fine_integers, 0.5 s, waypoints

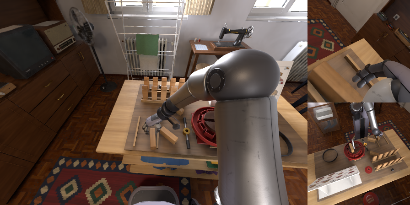R 394 1 65, -14 -1 -99, -5 100 0, 36, tips 12 15 105, 20 64 105, 5 64 105, -8 34 55. Base. Head -1 48. Camera 129 -2 583, 67 -1 -74, -1 -100 0
39355,143,6514,783,-29949,48,3646,1219,1505,10452,2002,6403,10544,509,6418,10547,-840,3354,5517,0,0,0,-142,8344

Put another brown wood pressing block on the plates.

39435,107,4686,711,-29984,14,3813,1229,1401,10451,2000,6471,10541,505,6486,10543,-838,3354,5527,-3,-23,0,-142,8344
